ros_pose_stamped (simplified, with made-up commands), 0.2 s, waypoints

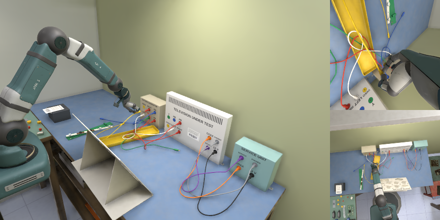R 669 91 179, 62 -49 -61, 19 85 -49, 0, tips 17 36 106, 22 56 109, 7 45 63. Base. Camera 16 -795 720, 63 65 -43, 73 -68 5
pose: {position: {x: 0.6691, y: 0.0908, z: 0.1794}, orientation: {x: -0.001, y: 0.898, z: -0.271, w: 0.346}}
gripper: {position: 0.0000}
thumb: {thumb_x: 0.0174, thumb_y: 0.0361, thumb_z: 0.1063}
index: {index_x: 0.0220, index_y: 0.0556, index_z: 0.1089}
middle: {middle_x: 0.0066, middle_y: 0.0452, middle_z: 0.0628}
base: {forward: 0.0000, left: 0.0000, turn_left: 0.000}

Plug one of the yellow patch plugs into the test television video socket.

pose: {position: {x: 0.7224, y: 0.0212, z: 0.1360}, orientation: {x: -0.086, y: 0.884, z: -0.328, w: 0.323}}
thumb: {thumb_x: 0.0196, thumb_y: 0.0480, thumb_z: 0.0994}
index: {index_x: 0.0216, index_y: 0.0436, index_z: 0.1007}
middle: {middle_x: 0.0066, middle_y: 0.0445, middle_z: 0.0634}
base: {forward: -0.0001, left: 0.0000, turn_left: 0.000}
